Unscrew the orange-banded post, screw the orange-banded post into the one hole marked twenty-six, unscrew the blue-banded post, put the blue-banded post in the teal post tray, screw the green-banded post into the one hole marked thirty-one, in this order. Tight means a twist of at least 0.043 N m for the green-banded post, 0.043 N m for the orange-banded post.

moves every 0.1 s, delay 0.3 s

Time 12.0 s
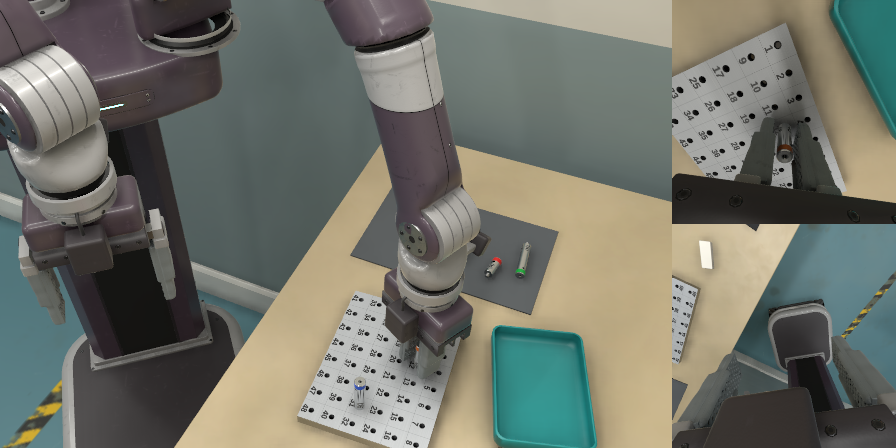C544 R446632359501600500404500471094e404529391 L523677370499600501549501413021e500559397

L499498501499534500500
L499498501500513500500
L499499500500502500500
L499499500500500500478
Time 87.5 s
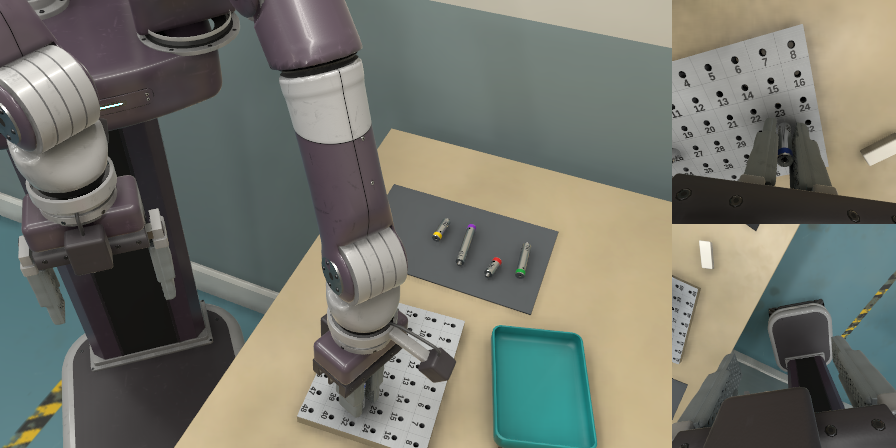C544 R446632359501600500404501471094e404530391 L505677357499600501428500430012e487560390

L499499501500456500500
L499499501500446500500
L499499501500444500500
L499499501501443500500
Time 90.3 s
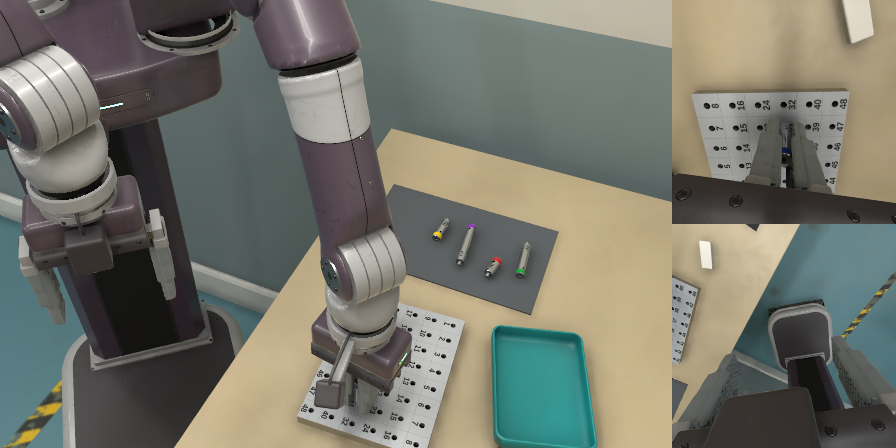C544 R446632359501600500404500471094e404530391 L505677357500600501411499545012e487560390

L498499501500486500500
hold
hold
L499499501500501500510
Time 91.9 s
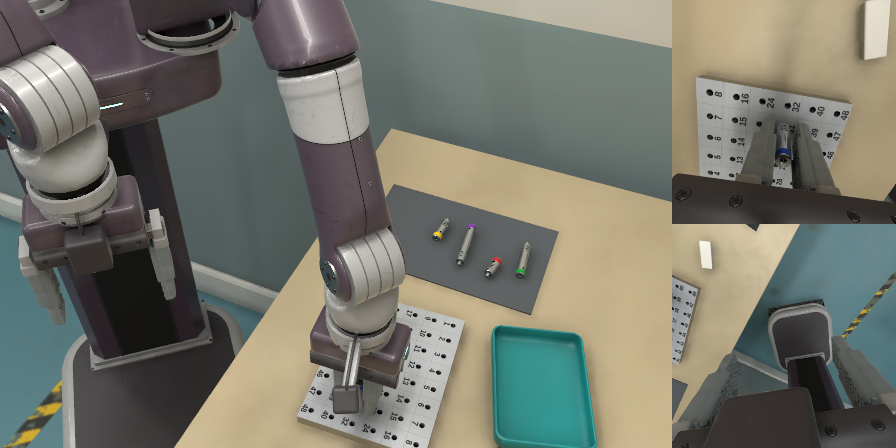C544 R446632359501600500404501471094e404530391 L505677357500600501411499546021e487560390

L499499501500557500500
L499499500500557500500
L499499500500557500500
L499499501500557500500
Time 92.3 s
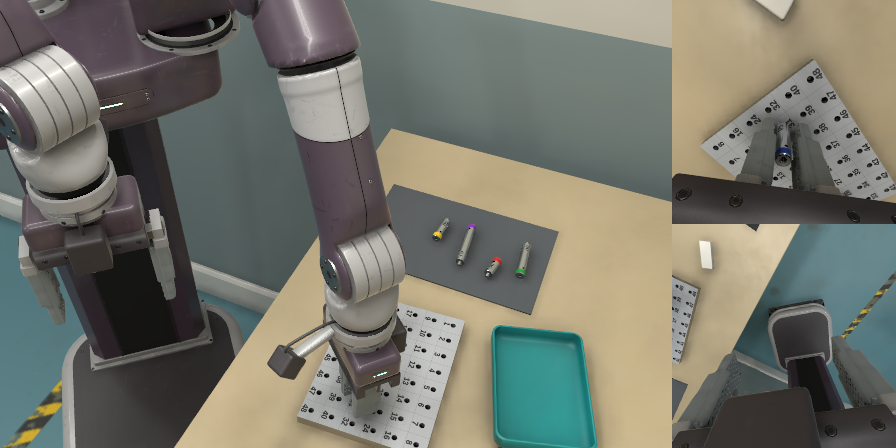C544 R446632359501600500404500471094e404530391 L505676357500600500473499596021e487559390

L499499501500557500500
L499499501500556500500
L499499501500556500500
L499499501500557500500
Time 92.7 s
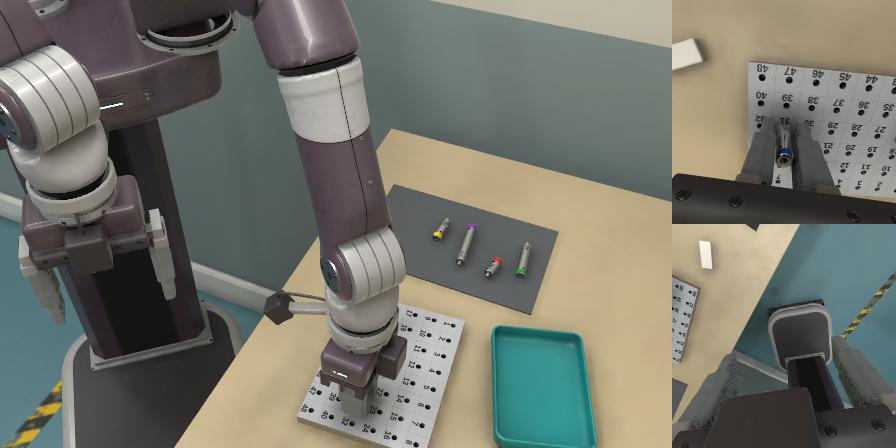C544 R446632359501600500404500471094e404530391 L505676357499600501553500585021e487560390

L499499500500557500500
L499499500500557500500
L499498500500557499500
L499498501500557499500
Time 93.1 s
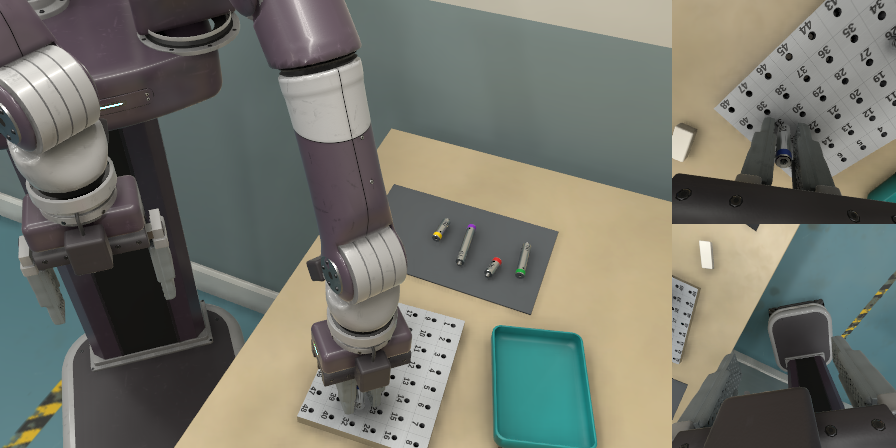C544 R446632359501600500404500471094e404530391 L505677357499600501598501519021e487560390

L499499501500557500500
L499499501500557500500
L499499500500557500500
L499499500500557500500
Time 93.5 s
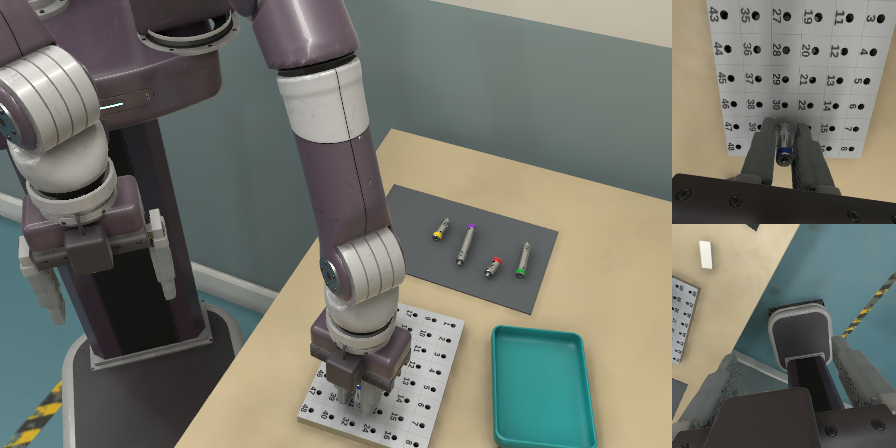C544 R446632359501600500404500471094e404530391 L505676357500600501581501441021e487560390

L499499501499557500500
L499499501499556500500
L499498501500556500500
L499498501500553500500
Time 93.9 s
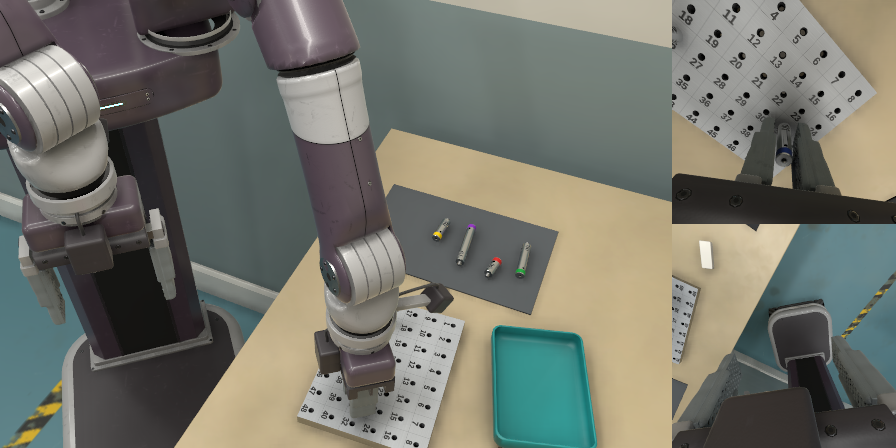C544 R446632359501600500404500471094e404530391 L505677357500600501511501401021e487560390

L499499500500534500500
L499499500500513500500
hold
L499499501500500500479
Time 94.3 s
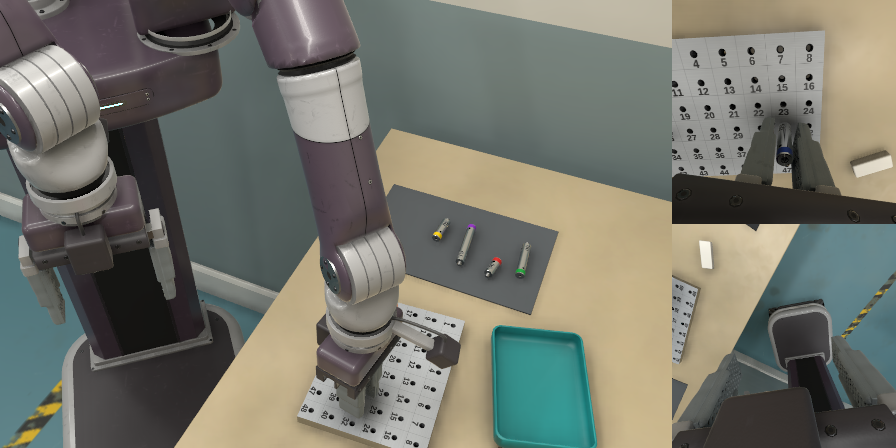C544 R446632359501600500404500471094e404530391 L505676357499600501436500423021e487560390

hold
hold
hold
L499499501500496500500
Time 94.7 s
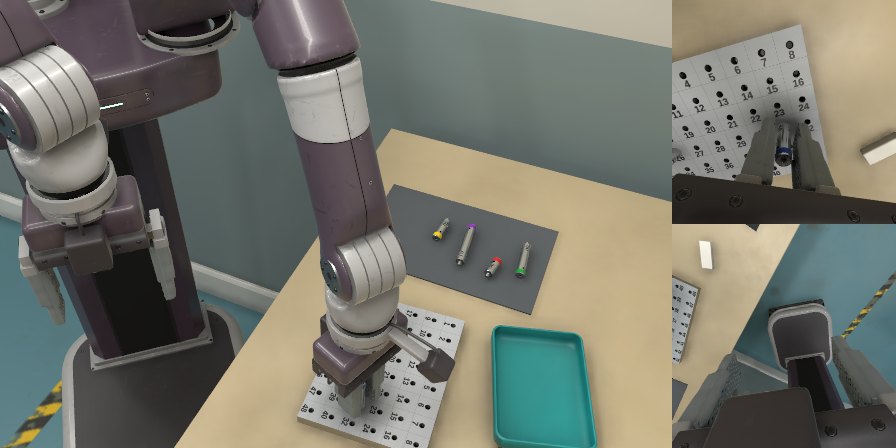C544 R446632359501600500404500471094e404530391 L505676357499600501428500431012e487560390

L499499501500477500500
L499499501500456500500
L499499501500445499500
L499499501500443499500
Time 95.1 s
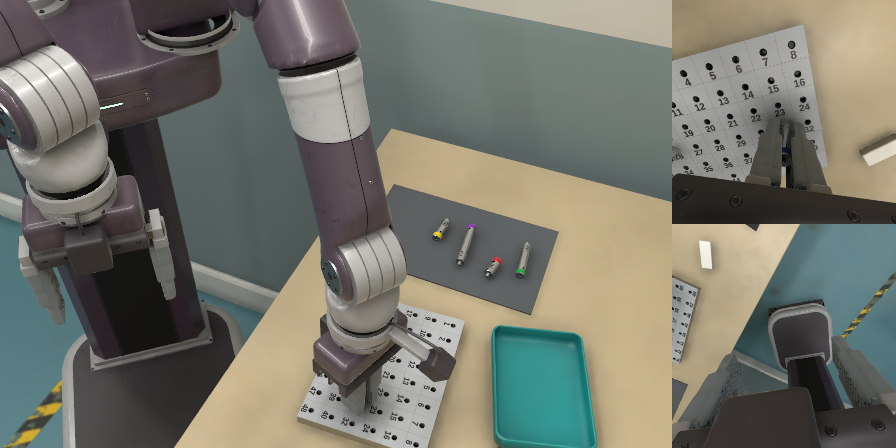C544 R446632359501600500404501471094e404530391 L505676357499600501432500427011e487560390

L499499501500443500500
L499499501500444500500
L499499501500444500500
L499499501501443500500
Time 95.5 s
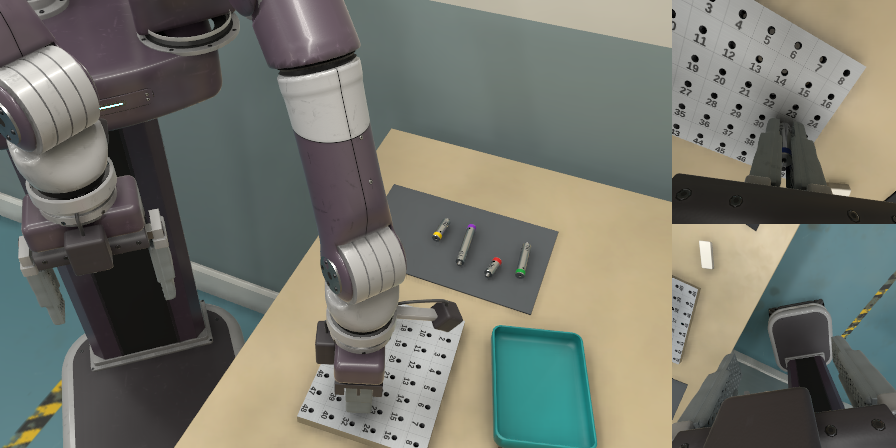C544 R446632359501600500404501471094e404530391 L505676357499600501503501400011e487560390

L499499501501443500500
L499499501500443500500
L499499501500443500500
L499499501501443500500
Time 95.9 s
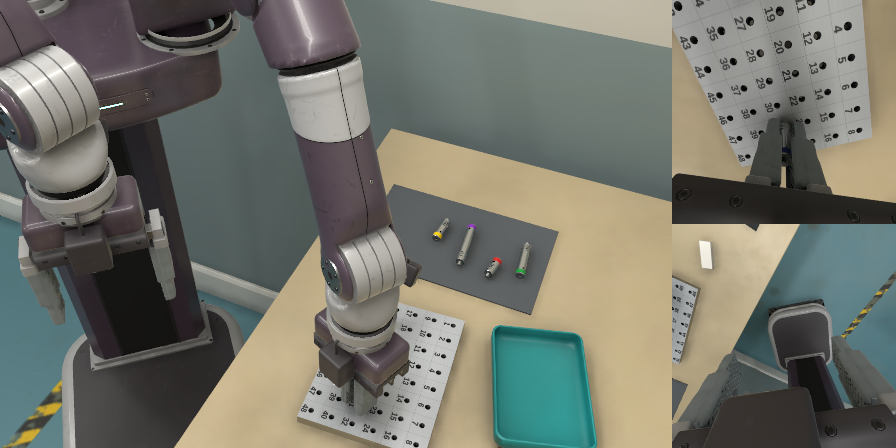C544 R446632359501600500404501471094e404530391 L505676357499600500575501434011e487560390

L499499502501443500500
L498499502500443500500
L498499502500443500500
L498499501501443500500
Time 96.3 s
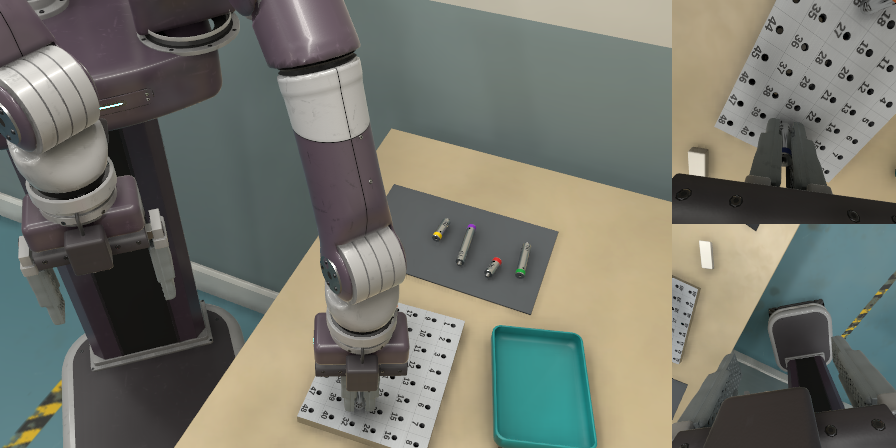C544 R446632359501600500404501471094e404530391 L505676357500600500599500510011e487560390

L498499501501443500500
L498499501500443500500
L498499501500443500500
L498499501500443500500
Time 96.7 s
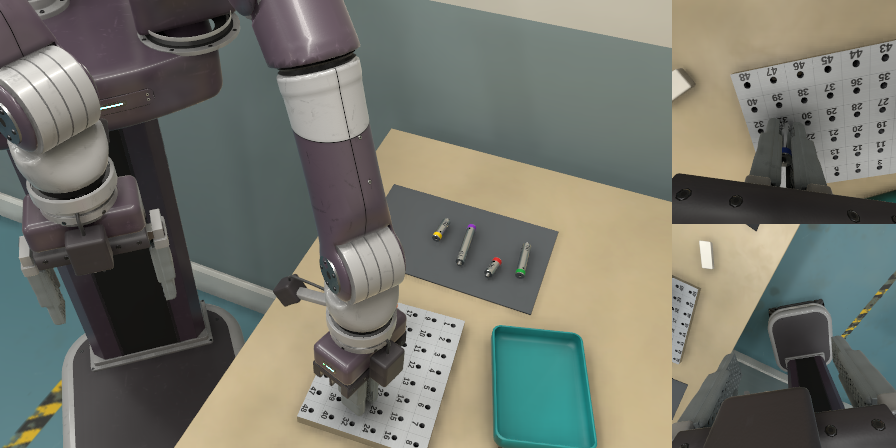C544 R446632359501600500404500471094e404530391 L505676357500600501560500580011e487560390

L498498501500443500500
L498498501500443500500
L498498501500444500500
L498498501500444500500
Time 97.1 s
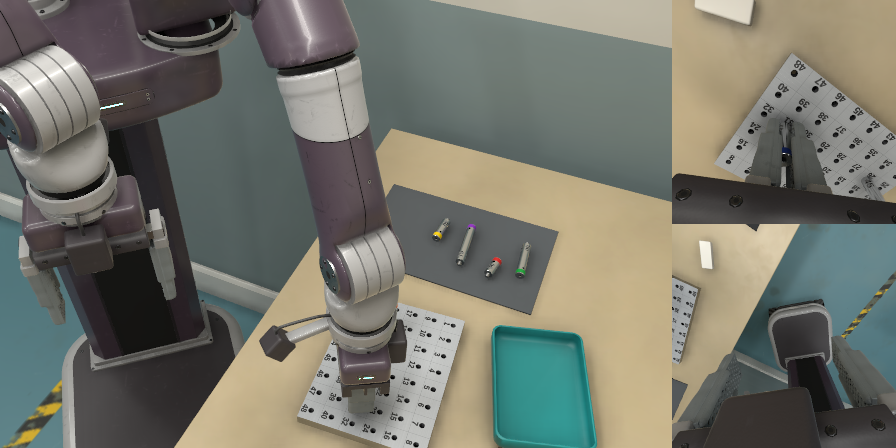C544 R446632359501600500404500471094e404530391 L505676357500600501481499598011e487560390

L498498501500443500500
L498498501500443500500
L498498501500443500500
L498498501500447500500
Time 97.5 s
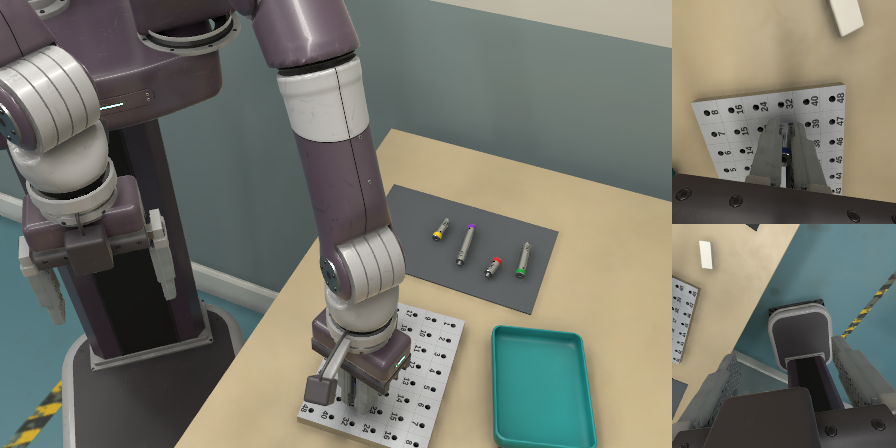C544 R446632359501600500404500471094e404530391 L505676357500600501416499554011e487560390

L498498501500466500500
L499498501500487500500
hold
hold
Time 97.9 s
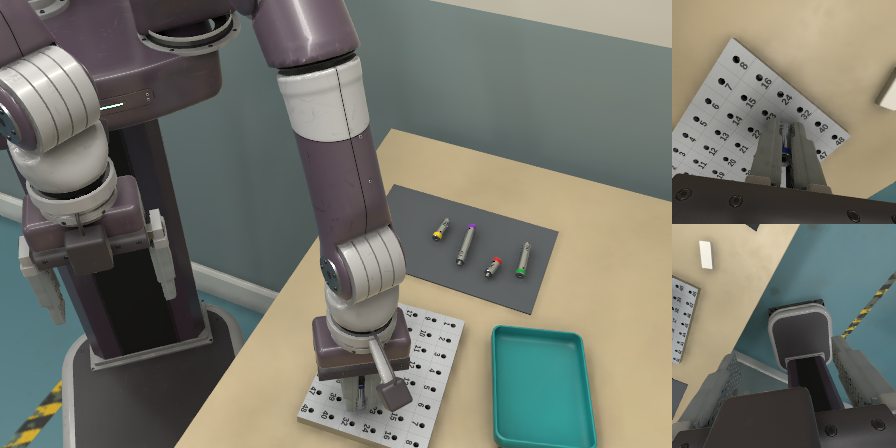C544 R446632359501600500404500471094e404530391 L505676357500600501402500479011e487559390

L499498501500500500510
L498498501500500500509
hold
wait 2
L499499500
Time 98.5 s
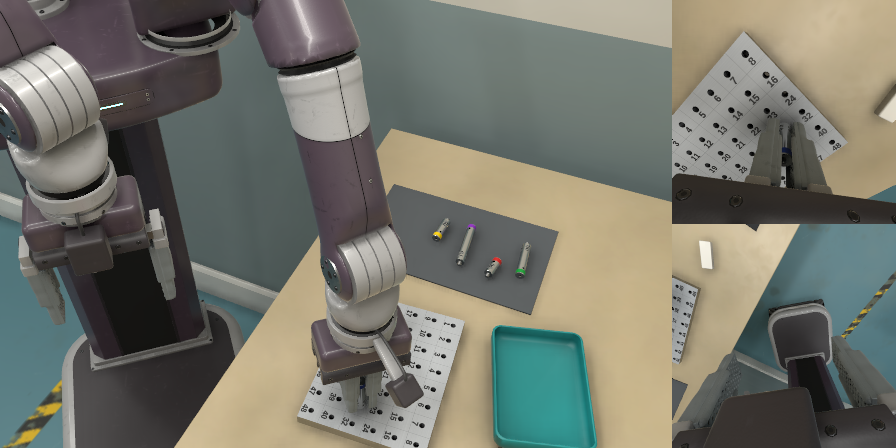C544 R446632359501600500404500471094e404530391 L505676357499600501403500474012e487560390

L500499500500513500500
L500499500500534500500
L499499500500550500500
L499499501500556500500
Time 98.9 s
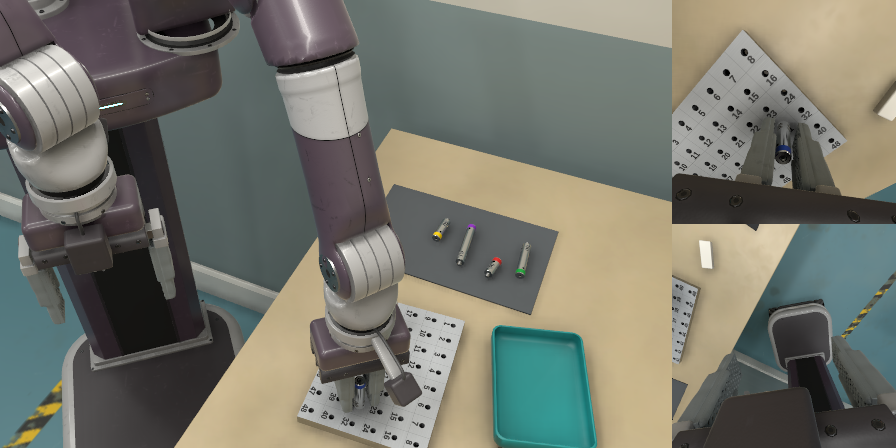C544 R446632359501600500404501471094e404530391 L505676357499600501403500474021e487559390

L499499501500557500500
L499499501500557500500
L499499500500557500500
L499499500500557500500
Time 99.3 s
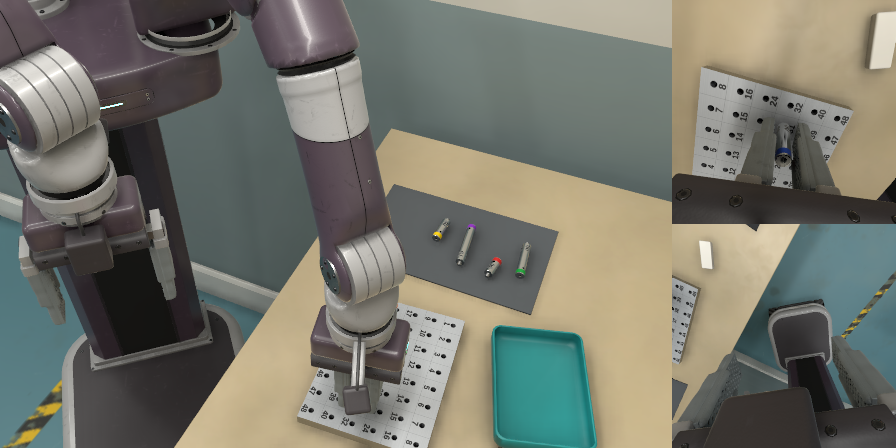C544 R446632359501600500404500471094e404530391 L505676357500600501407499536021e487560390

L499499501500557501500
L499499501500557501500
L499499501500557500500
L499499500500557500500
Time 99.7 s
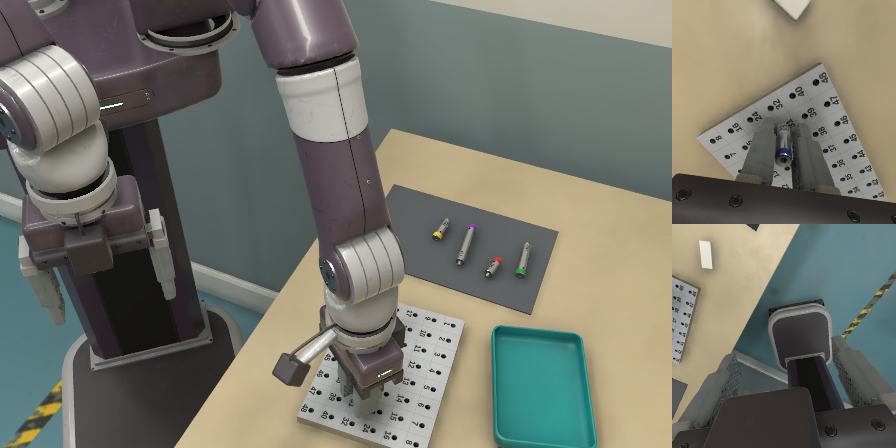C544 R446632359501600500404500471094e404530391 L505676357500600501463499593021e487560390

L499499500500557500500
L499499501500557500500
L499499501500557500500
L499498501500557500500
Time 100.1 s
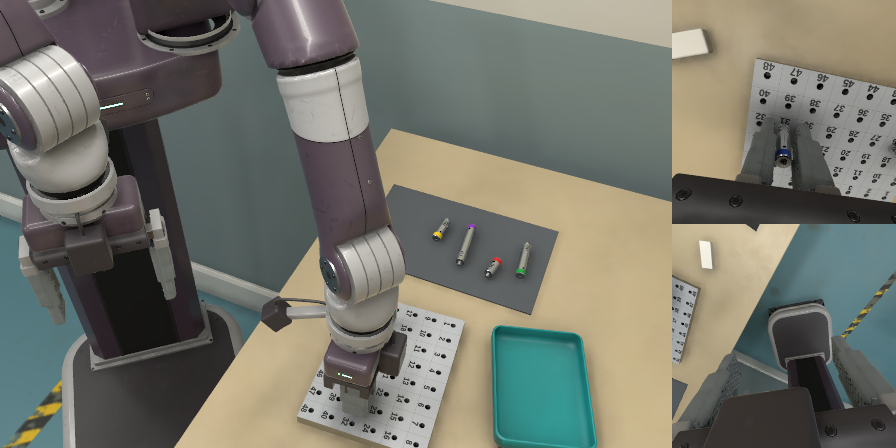C544 R446632359501600500404500471094e404530391 L505676357500600501543499590021e487560390

L499498501500557500500
L499499501500557500500
L499499500500556500500
L499499500500556500500
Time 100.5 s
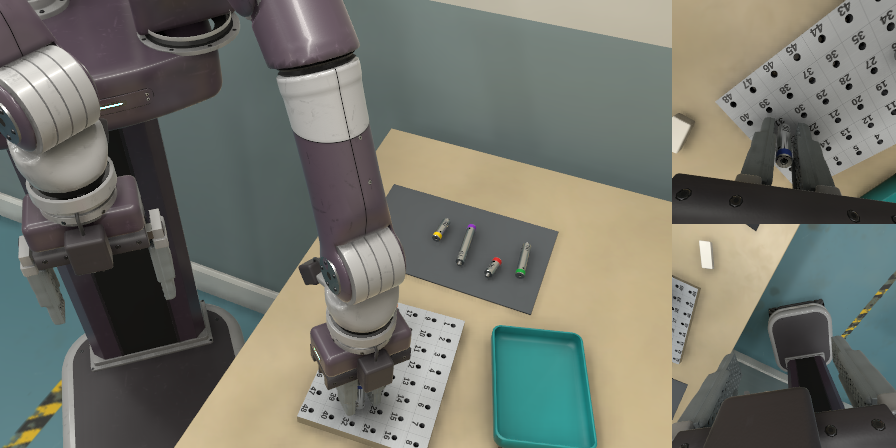C544 R446632359501600500404500471094e404530391 L505676357500600501596500529021e487560390

L499499500500557500500
L499499501500557500500
L499499501500557500500
L499499501500557500500
